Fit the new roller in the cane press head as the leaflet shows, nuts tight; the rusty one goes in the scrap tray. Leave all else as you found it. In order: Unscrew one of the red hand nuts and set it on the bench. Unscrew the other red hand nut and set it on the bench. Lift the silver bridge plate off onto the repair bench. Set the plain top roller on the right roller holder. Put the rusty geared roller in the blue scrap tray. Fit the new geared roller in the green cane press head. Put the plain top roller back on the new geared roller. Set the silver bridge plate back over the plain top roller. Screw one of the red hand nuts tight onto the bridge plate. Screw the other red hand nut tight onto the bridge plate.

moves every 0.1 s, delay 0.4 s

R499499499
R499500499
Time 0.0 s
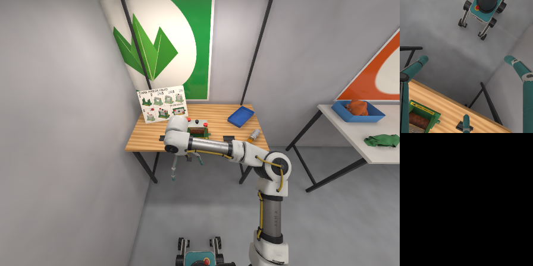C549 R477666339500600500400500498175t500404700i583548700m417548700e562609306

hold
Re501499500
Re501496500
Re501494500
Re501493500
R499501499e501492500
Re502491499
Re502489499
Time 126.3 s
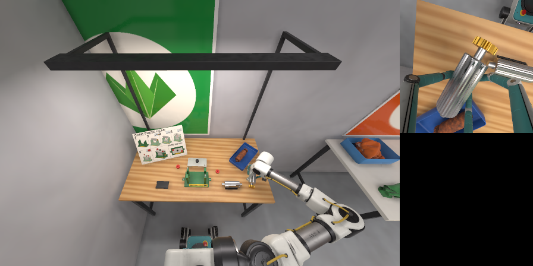C549 R590747356500600507402498519040t500468699i517516698m483516698e636658275

R431469500504467496500
R430470500504467495500
R430472499504467495500
R429475499504466494500e466483544
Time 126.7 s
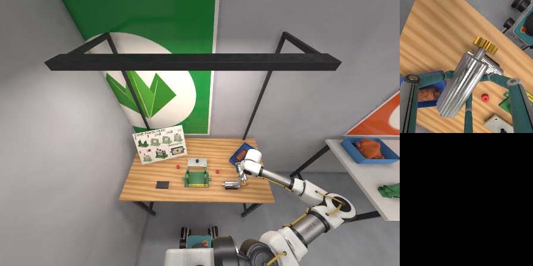C549 R568737357500599512402502481040t500468699i517516698m484516698e632653286

R429477500504466494500e461481544
R428479500504467494500e457483544
R427482500504467494500e454484542
R427486499504467493500e450487541
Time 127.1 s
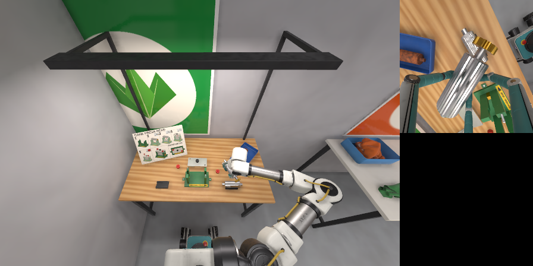C549 R546728357500599516416509446040t500468699i517516698m484516698e622647301

R427492499505467493500e445489539
R428499499505467493500e444494536
R434512499504468493500e446502532
R445527499504469492500e453512527
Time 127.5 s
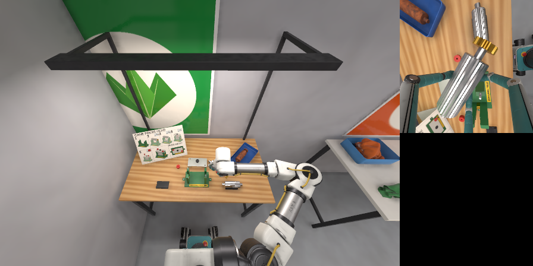C549 R523723358501598520443517420040t500468699i517516698m484516698e606643316

R461535499504474493500e464519520
R478536498503482496500e481520511
R491525498502490498500e493517505
R498513497e500509501
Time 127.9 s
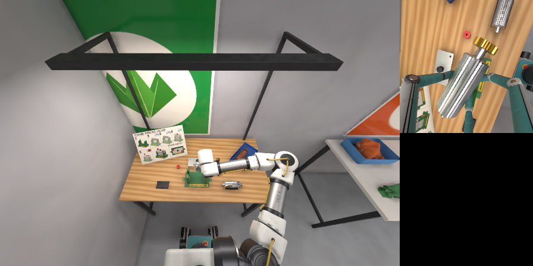C549 R501725359501597525478524406039t500469699i517517698m484517698e588642328

Re501504500
hold
hold
hold
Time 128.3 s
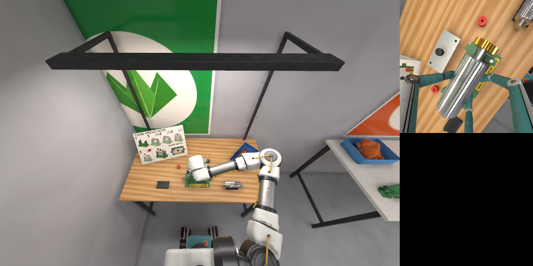C549 R494737359501596527499527404040t500469699i517517698m484517698e583648331

R499499500501501500500
R498502502
R498506502
R498508501500501500500
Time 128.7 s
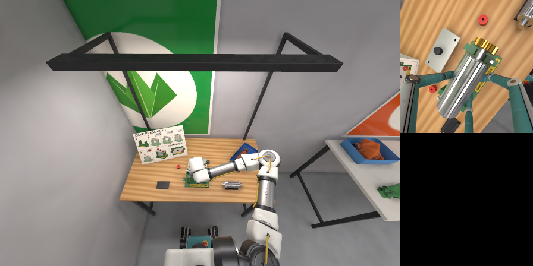C549 R494739359500596527500527404040t500469699i517517698m484517698e583649332

R499510499
R499510498
R499510498
R499511498e500505500
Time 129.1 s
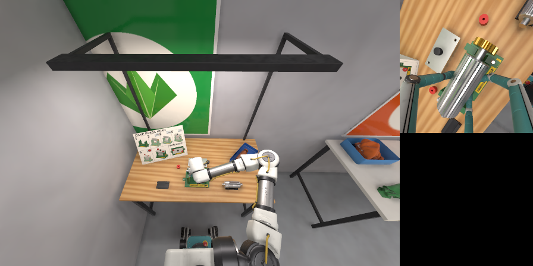C549 R494741360500596528499528404040t500469699i517517698m484517698e582651332

R499513498
R499515498501500500500
R499515498
R499515499
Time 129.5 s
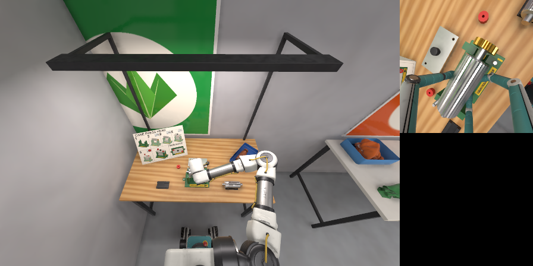C549 R494746360501596527498527404040t500469699i517517698m484517698e581654332

R499513498
R499511498
R499509498
R499508498
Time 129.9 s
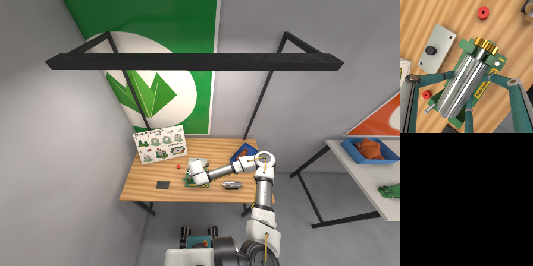C549 R494751360501596528498528404040t500469699i517517698m484517698e581657333

R499510498
R499513498
R499515499
R499515499
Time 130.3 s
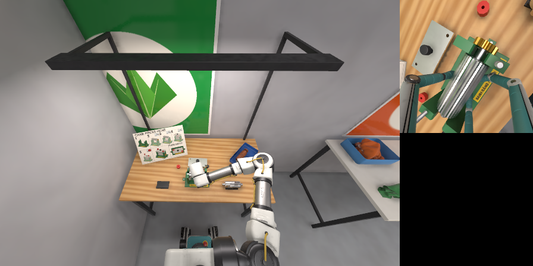C549 R494756360500596528498528404039t500469699i517517698m484517698e580660333

R499515498
R499514498
R499512498
R499509499
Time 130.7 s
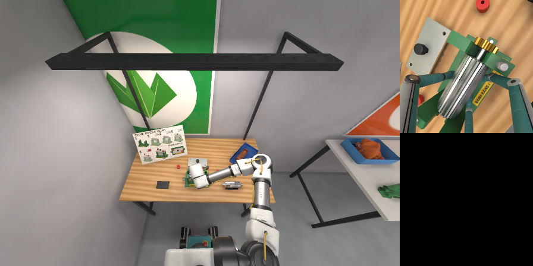C549 R494762360501596528498528404040t500469699i517517698m484517698e580664333

R499504499
hold
hold
R499500498i493490497m507490497
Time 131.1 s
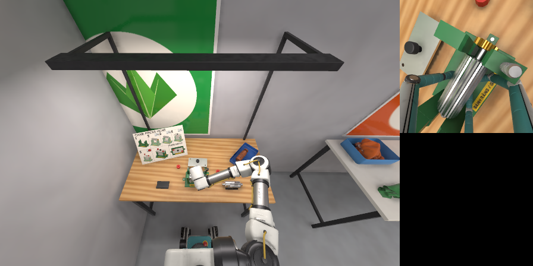C549 R494768360501596528498528404040t500469699i517517698m484517698e579667333

R499500497t500511498i497492498m503492498
R499500496t500502499i506497500m494498500
Rt500500501i509499501m490500501
R499500496t500494501i515502502m484503502
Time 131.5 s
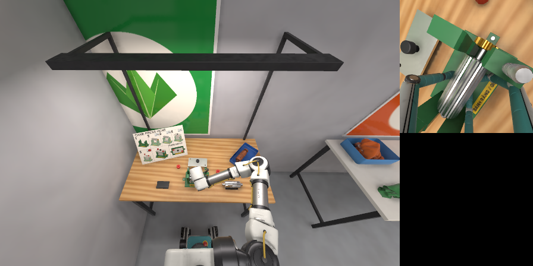C549 R494769361500596528498528404039t500470699i517517698m484517698e579668333

R499500496t500498500i511500501m488500501
R499500496t500494500i511503501m490502501
R499499496t500497499i506502500m498500500
R499498496t500493500i510505500m496503500
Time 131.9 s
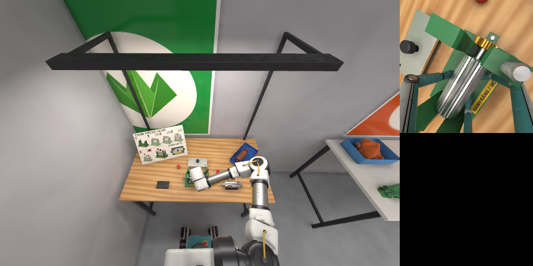C549 R494769360500596528498528404056t500464700i528517699m471518699e579668333

R499498496t500498500i508503500m499502500
R498497497t500495500i510504500m495503500
R498497497t500498500i504502500m497502500
R497497497t500495500i505503500m495503500
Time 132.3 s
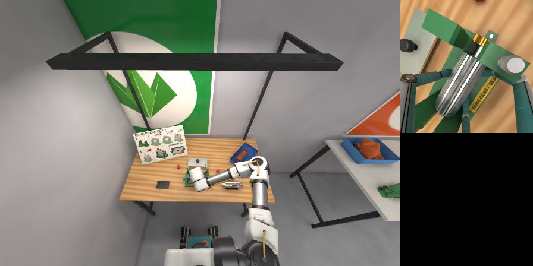C549 R494770359501596528498528404067t500459699i534520700m466519700e579668334

R497497497i501501500
R497497497t500495500i501501500m495503500
R497497497
hold
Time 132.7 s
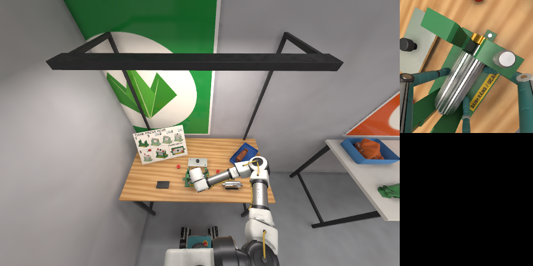C549 R493769359501596528498528404080t500455700i543524700m461522700e579668334

hold
hold
hold
hold
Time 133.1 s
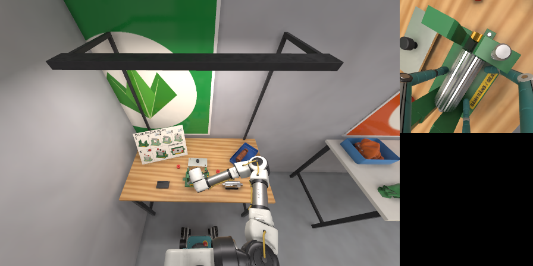C549 R493768358501596528498528404087t500450700i544525700m456525700e578668334

R499492499
R499484499
R499472499
R500463499
R500457499e506469499
R500454499e507469498
R499453498e506469498
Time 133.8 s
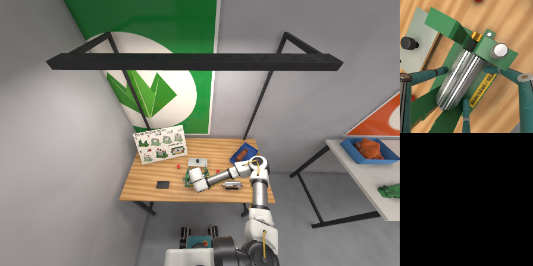C549 R492766358500596528498528404088t500450700i544525700m456525700e579666334

R499453498e506471496
R499453498499500500500e506470496
R502453498
R512451497497500500500
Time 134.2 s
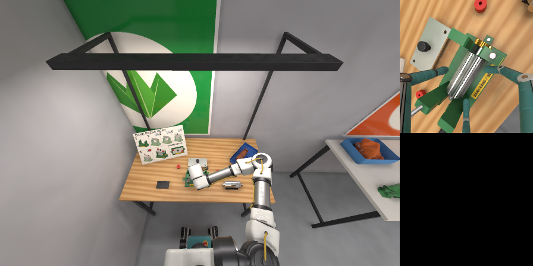C549 R493752358500596529498529404088t500450700i544525700m456525700e580656333

R525454495495500499500
R542465493494500500500
R555479490493500500500
R564495489493500500500
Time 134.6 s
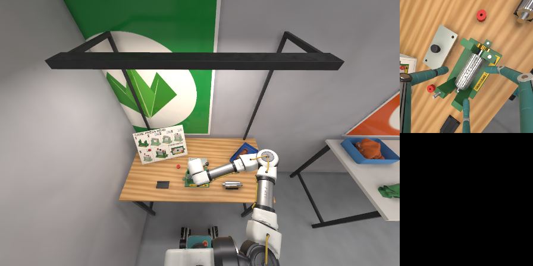C549 R493737358500596528498528404088t500450700i544525700m456525700e583647332

R567505488493500500500
R566513488493500499500e556511459
R564518489493501499500e551512458
R563522489493500499500
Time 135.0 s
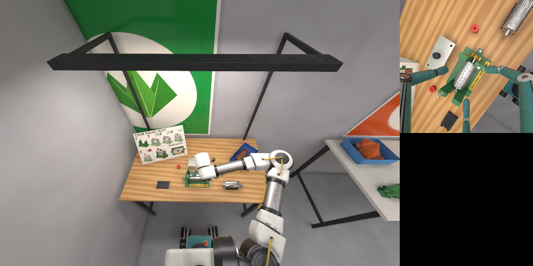C549 R507727355500598522498522402088t500450700i544525700m456525700e599643323

R561525489493500500500
R561528489494500500500
R559531489494500499500
R556534490494500499500
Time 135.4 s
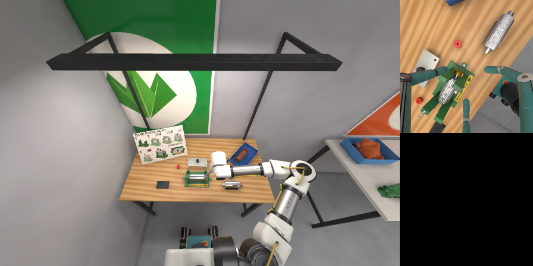C549 R528731351500599514498514401088t500450700i544525700m456525700e616646310

R551535491494500499500e524515465
R539532494495501500500e517511474
R526527495496500500500
R513517497
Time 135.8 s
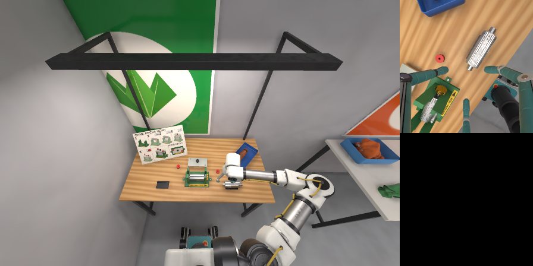C549 R548741348499600507498507400088t500450700i544525700m456525700e627653296

R505508498499500499500
R501502499
hold
hold
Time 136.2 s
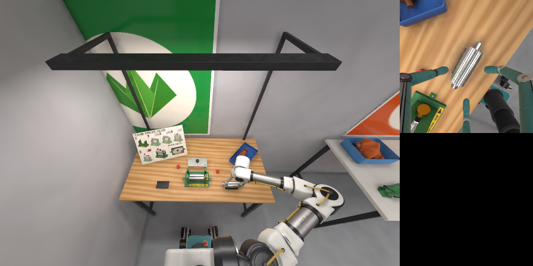C549 R561752346499600500498500400088t500450700i544525700m456525700e631656290

hold
R498508500
R498517500500499500500
R498527500
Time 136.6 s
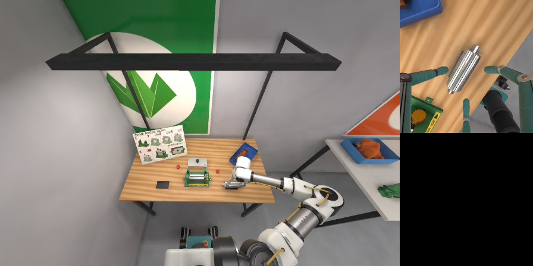C549 R562753346500600500498500400088t500450700i544525700m456525700e631656290

R499532500
R499533499
R499532499
R499526499
R499520498
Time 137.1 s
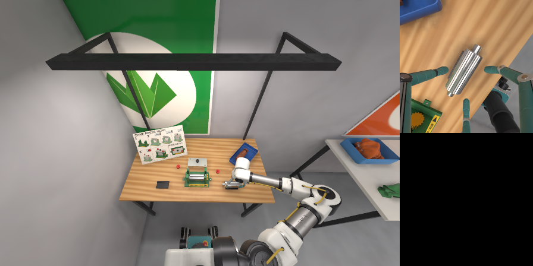C549 R562759346500600500498500400088t500450700i544525700m456525700e630659292

R499511499
hold
hold
R499499499t500503500i497499500m502499500
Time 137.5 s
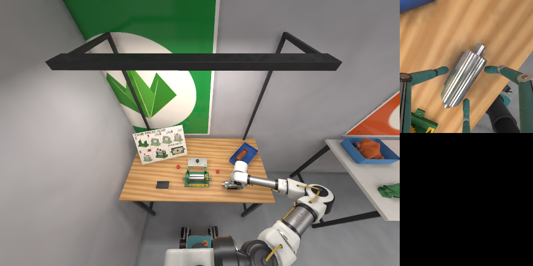C549 R562769346500600500499500400088t500450700i544525700m456525700e629663293

Rt500508500i493496500m507496500
Rt500512500i490494500m510494500
Rt500512500i490494500m510494500
Rt500512500i489494500m511494500
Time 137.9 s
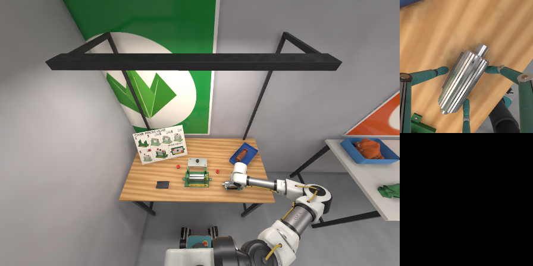C549 R562772346500600500498500400087t500451700i543525700m457525700e629664294

Rt500507500i489494500m511494500
Rt500499500i489493500m510493500
Rt500499499i490492499m510492499
Rt500508498i498495498m502495498
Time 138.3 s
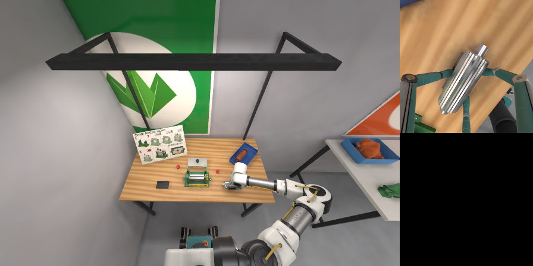C549 R562772346500600500498500400061t500464700i531519700m468519700e629664294

Rt500514497i492492496m508493496
Rt500519496i486488494m514489494
Rt500517497i485486495m515487495
Rt500517497i488487496m510490497
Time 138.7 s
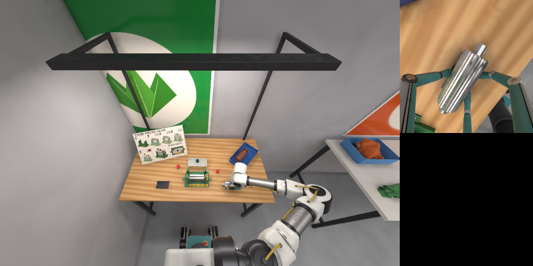C549 R562772346500600500498500400052t500462700i523517700m476517700e629664294

hold
hold
hold
hold
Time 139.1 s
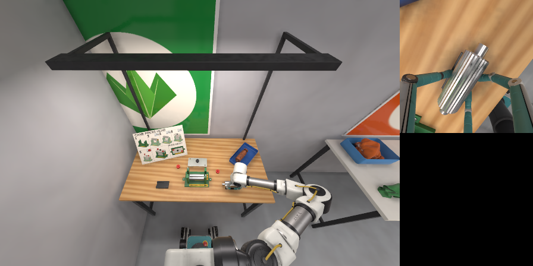C549 R562772346500600500498500400041t500465699i516516698m482516698e629664294

hold
R499496499
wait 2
R499486499
R498475499e503488496
R492457500503500499500
R485444501504500499500
R473433502506500499500
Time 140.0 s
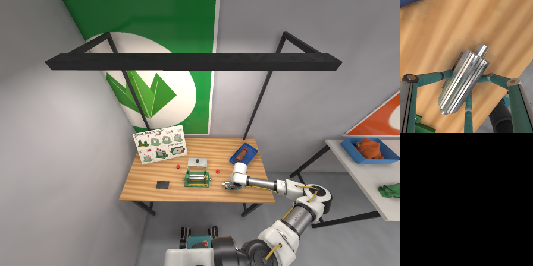C549 R562772345500600500498500400041t500465699i516516698m483516698e629664293

R463433504506500500500
R453437506506500500500
R447444508506500500500e478475529
R442449509506500499500e471476536
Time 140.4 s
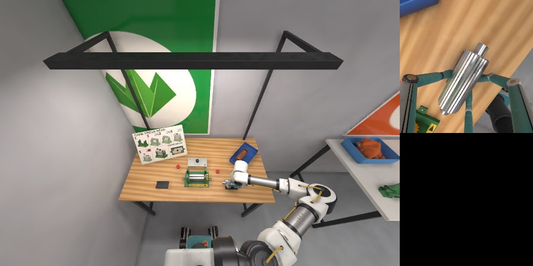C549 R559759346500600502498502400041t500465699i516516698m483516698e629657292

R439453509506500499500e466475538
R436459509506500500500e461479539
R434463510507500500500e458479538
R432468510507500500500e453480538
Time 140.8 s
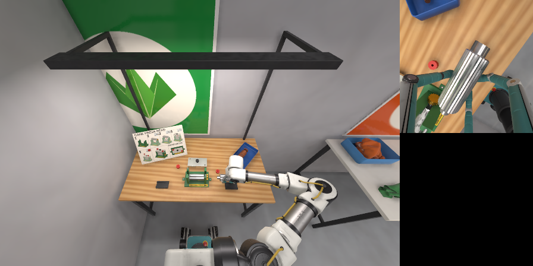C549 R545740349500600509498509400041t500465699i516516698m483517698e622650302

R431473511507500500500e448482537
R429481511507500500500e444487536
R429491511507500501500e441495534
R437510508507500501500e447505529
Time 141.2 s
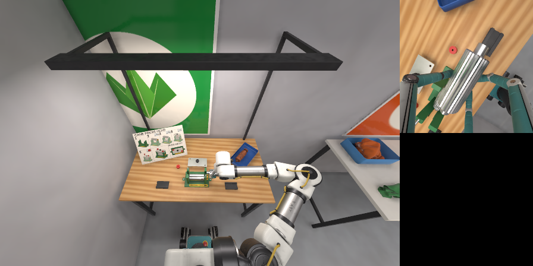C549 R525728353501599516498516401041t500465699i516516698m483517698e607643316

R449526506506500501500e455517524
R469534503e473521515
R485532501503500500500e485522509
R496520499e498514503
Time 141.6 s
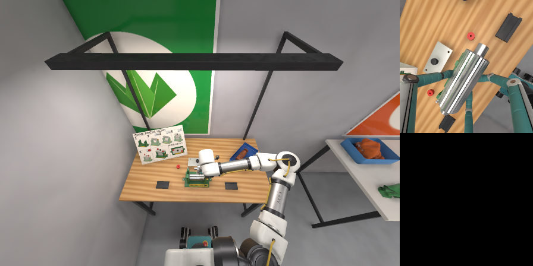C549 R502724357501597523498523403041t500466699i516517698m483517698e588640328

Re500509501
R499499498e504501499
Re503499499
hold
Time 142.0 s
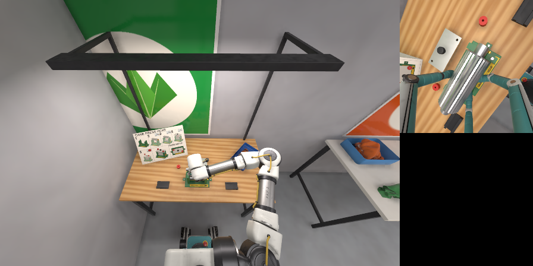C549 R493735359501596527498527404042t500466699i516517698m483517698e581647332

R499495498501500500500
hold
hold
hold
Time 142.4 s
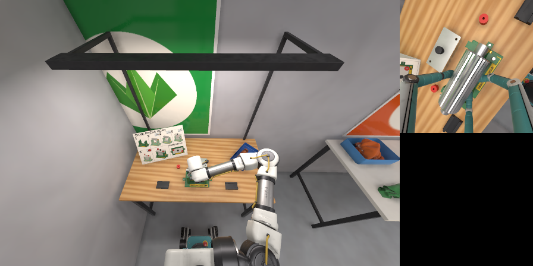C549 R493737359501596527498527404042t500466699i516517698m483517698e581647332

hold
hold
R499497498
hold
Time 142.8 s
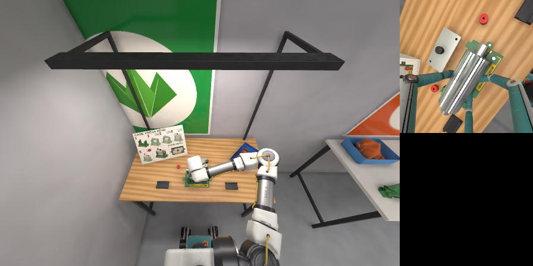C549 R492736359501596528498528404042t500466699i516517698m483517698e581647332

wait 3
R498499498
R498503498
R498507498
R499509498
R499510499e501506501
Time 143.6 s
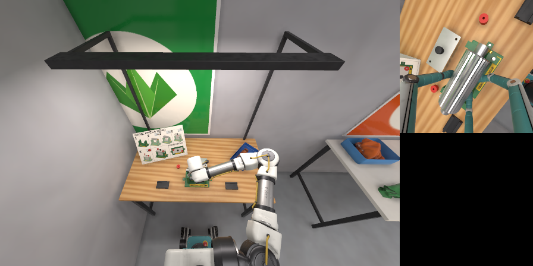C549 R492737359501596528498528404042t500466699i516517698m483517698e581647332

R499510498
R499511498
R499512497
R499513498
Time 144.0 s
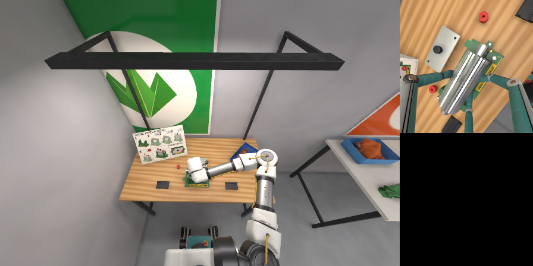C549 R492740359501596528498528404042t500466699i516517698m483517698e580650332

R499513498
R499513499
R499513498
R499511498
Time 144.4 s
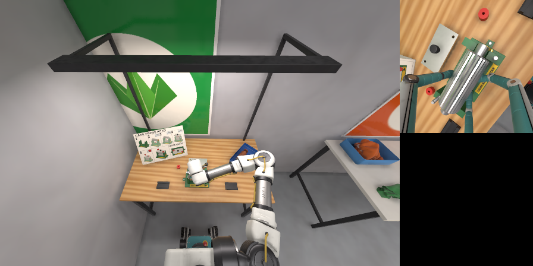C549 R492748360501596528498528404042t500466699i516517698m483517698e580655333

R499508498
hold
R499500498
hold
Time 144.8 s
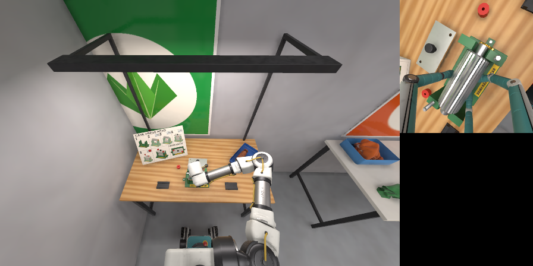C549 R492754360501596528498528404042t500466699i516517698m483517698e579659333

hold
R499499498t500515497i493490497m507490497
Rt500512498i497493498m503492498
R499498497500499500500t500505499i506498500m494497500
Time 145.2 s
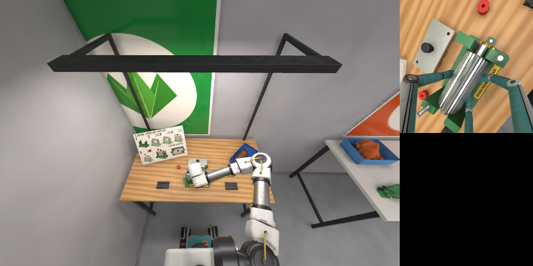C549 R492756360501596528498528404041t500466699i516517698m483517698e579660334

R499498496t500502500i511501501m490500501
Rt500498500i516503502m485502502
R499499496t500501500i513500502m488500502
R499499496t500497500i510502501m489502501
R499500496i503501500m497501500
R500499496t500495499i503503499m497503499
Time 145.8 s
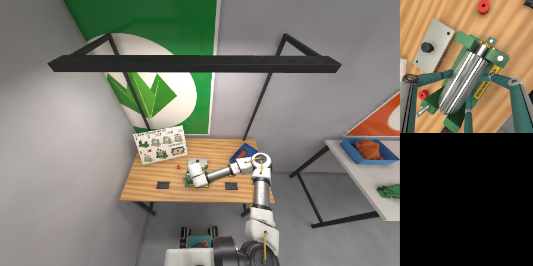C549 R492756360501596528499528404051t500464700i524518699m476518699e579660334

R500499496i501501499
R500499496t500494499i504502500m496503500
Rt500497500
R499499497t500496500i505503500m496503500
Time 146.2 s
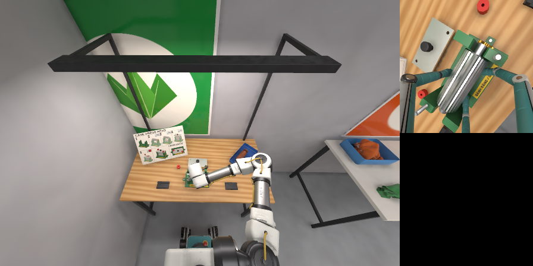C549 R492756359500596528499528404068t500459700i535520700m465519700e579660334

Rt500499501
R499498497t500497500i504503500m496503500
Ri503502500
Rt500498500
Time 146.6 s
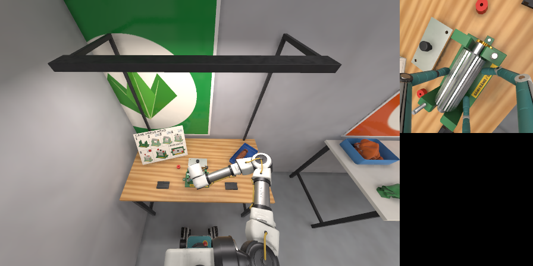C549 R492756358501596528499528404078t500453699i539522700m461522700e579660334

Rm499500500
hold
hold
R499491499
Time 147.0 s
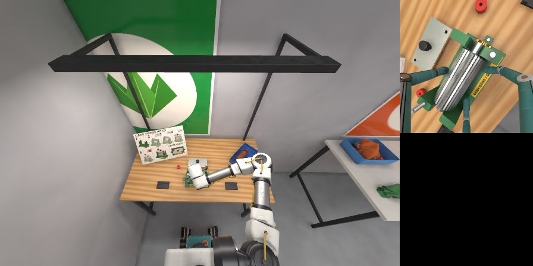C549 R492756358501596528499528404087t500450699i543525699m457525700e579660334

R499481499
R499468499e505477498
R499459498500501500500t500503500i498499500m502499500
R499455499500503501500t500508500i493496500m507496500
R499456502499508502500t500512500i490494500m510494500
R500465510497518505500t500512500i490494500m510494500
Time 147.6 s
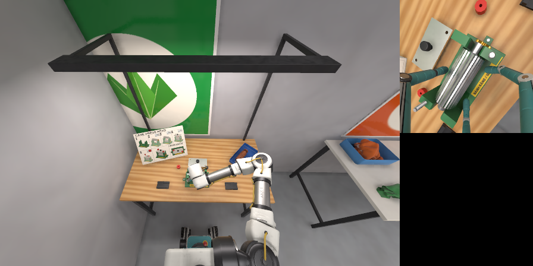C549 R492753358500596528499528404088t500450700i544525699m457525700e580657334

R500475520496528507500t500501500i499499500m501499500
R499486529495536509500t500505499i493496499m507496499
R499494533495539509500t500503500i498499500m502499500
R499501534495540509500t500505500i496498500m504498500e494509503
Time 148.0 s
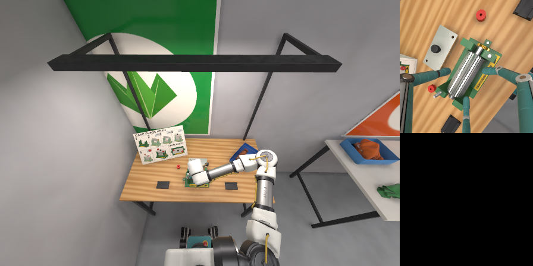C549 R492739358500596528494528404068t500460700i535521699m465520700e581648333

R500504534495540508500t500503500i496498500m504498500e495510503
R500507534495540508500t500508498i488493497m512493497e491511504
R499508534495540507500t500501500i499499500m502499500e491510504
R499510533495540507500t500498501i503502501m496502501
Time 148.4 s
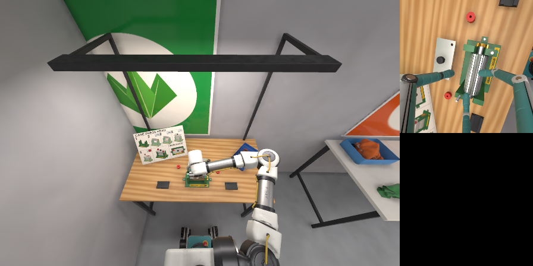C549 R493734367500598522455520413056t500466699i530517699m470517699e580650333

R499511533495540506500
R500513531495541505500
R500515531496541504500
R500517529496541504500
